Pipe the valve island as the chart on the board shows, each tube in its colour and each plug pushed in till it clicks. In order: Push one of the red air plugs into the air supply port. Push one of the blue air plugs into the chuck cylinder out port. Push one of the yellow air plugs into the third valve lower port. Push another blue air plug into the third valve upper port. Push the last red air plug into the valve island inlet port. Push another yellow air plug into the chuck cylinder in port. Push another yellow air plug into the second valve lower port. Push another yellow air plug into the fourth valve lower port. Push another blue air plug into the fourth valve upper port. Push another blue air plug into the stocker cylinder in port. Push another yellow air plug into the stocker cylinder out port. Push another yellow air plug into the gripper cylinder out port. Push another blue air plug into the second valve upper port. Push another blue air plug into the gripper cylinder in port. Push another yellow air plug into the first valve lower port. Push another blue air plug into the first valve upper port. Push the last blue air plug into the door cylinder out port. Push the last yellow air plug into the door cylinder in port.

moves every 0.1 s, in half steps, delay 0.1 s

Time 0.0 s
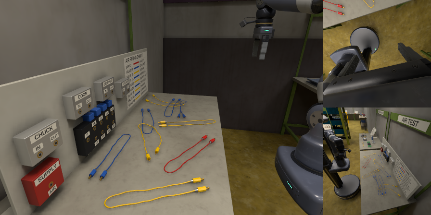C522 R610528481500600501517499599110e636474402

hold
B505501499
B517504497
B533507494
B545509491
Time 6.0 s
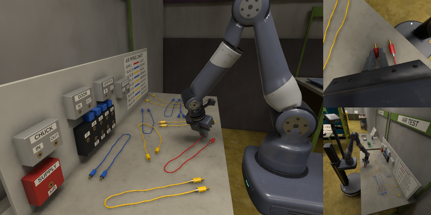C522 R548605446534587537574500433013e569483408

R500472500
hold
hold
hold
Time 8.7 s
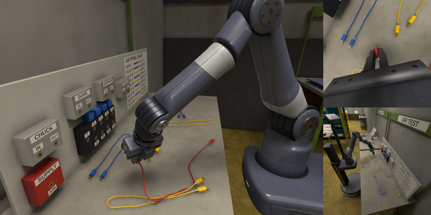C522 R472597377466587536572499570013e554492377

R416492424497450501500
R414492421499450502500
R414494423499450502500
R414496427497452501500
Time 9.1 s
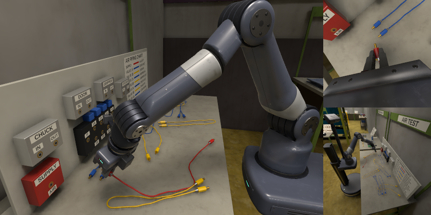C522 R453596359455587522541499591013e547498372

R415500438497458501500
R418508454499466502500
R432516477499478502500
R449518496498490499500
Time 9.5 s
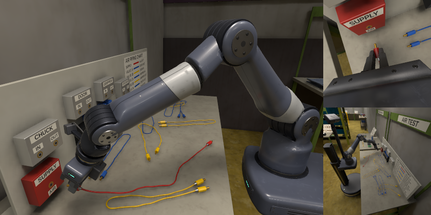C522 R439598351452587512522499598013e538509370

R473510504498496499500
R492502504
hold
hold
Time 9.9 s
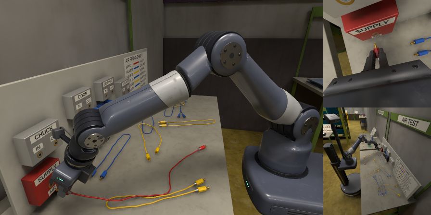C522 R435600351452587510520499598013e535512370

hold
hold
hold
R503496503
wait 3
R496496507
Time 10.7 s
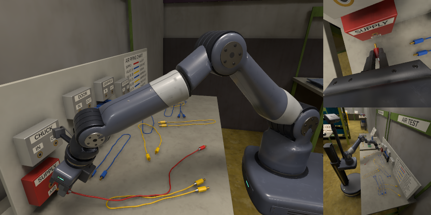C522 R435599351452587510520499598013e535512370

R487492513
R483492513
R485494512
R487496508
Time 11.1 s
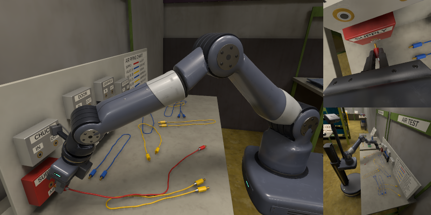C522 R432598353452587510520499598013e533514371

R487498506
R486498504
R488498504
hold
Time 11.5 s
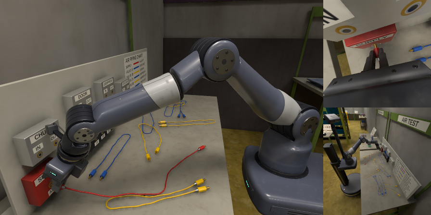C522 R429598354452587511520499598013e532516371

R495500503
R499500502499500502500
hold
hold
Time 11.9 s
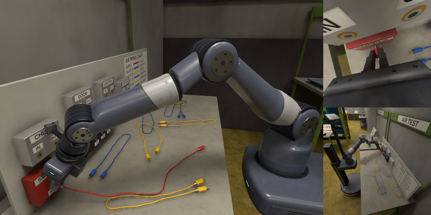C522 R428598354452587511520499598013e531516371

R495498503
R488498504
R484500505
R481500506
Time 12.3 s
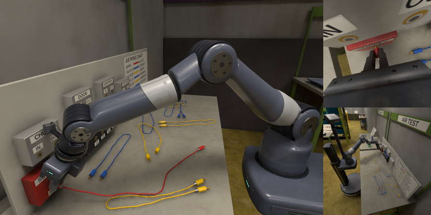C522 R427598354452587511520499598013e530518371

R484500505
R488500504
R497500501
R504500499
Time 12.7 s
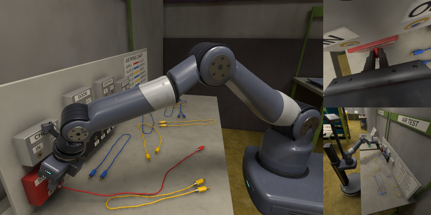C522 R427598355452587511520499598013e530518371

R506500500
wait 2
R506498502
hold
R508498501
hold
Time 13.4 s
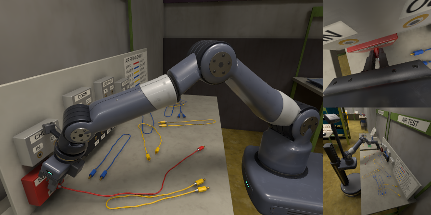C522 R427598355451586510520500598013e531517372

hold
R504498501501500498514
R499498502
hold
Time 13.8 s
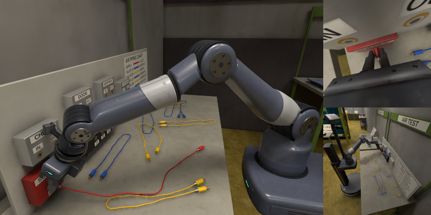C522 R426598355451587511520499598027e531518371

R501494503500500500504
R513476500499500497500
R528454497497498495500
R557440494497492484500
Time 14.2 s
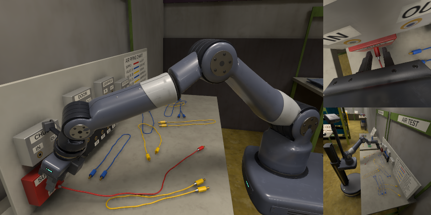C522 R429594354453588510520500598030e533514372

R582436495497486472500
R599438499496476461500
R606444504496466454500
R597458519501444460500
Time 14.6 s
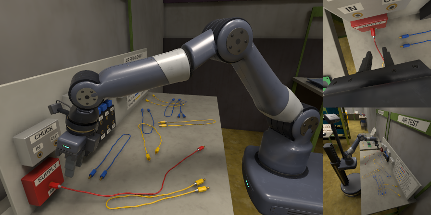C522 R451580354479598501497499600030e541503375

R578474538504424470500
R554490554504414482500
R533504559501410492500
R517514563498410499500
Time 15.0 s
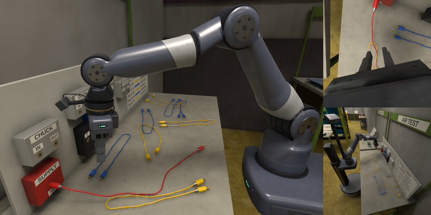C522 R461579365492600494438499578030e545498382

R506522565494410504500
R493534565484414511500
R478550560470422515500
R462568551456442517500
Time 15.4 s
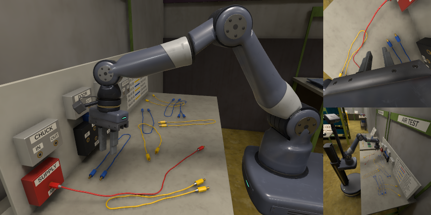C522 R459586376492597478406500534030e542499392

R451580539451464515500
R463570523463482511500
R482554511479490506500
R495526503491496503500
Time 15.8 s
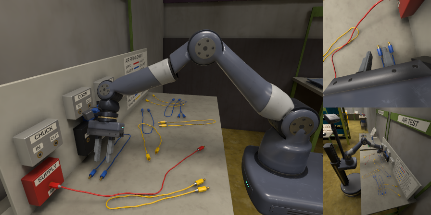C522 R451601382492587451401500516030e531513402

hold
hold
hold
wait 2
R503500499
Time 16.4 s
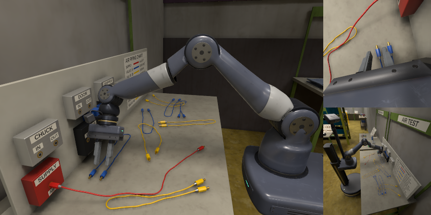C522 R451602382492586450401500516030e530514403

hold
hold
hold
R502522501
R504544501502500501500
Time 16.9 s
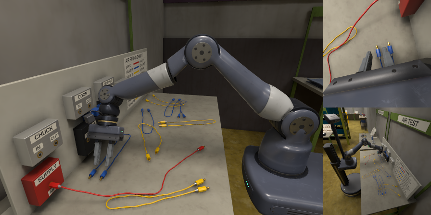C522 R451604382492586450401499516030e530515403

R504548501
R504536499
R502520501
hold
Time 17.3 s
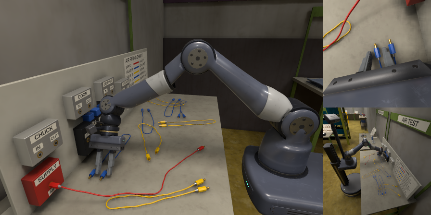C522 R451613382492587451401499516030e527518403

hold
R502498501500500500470
hold
hold
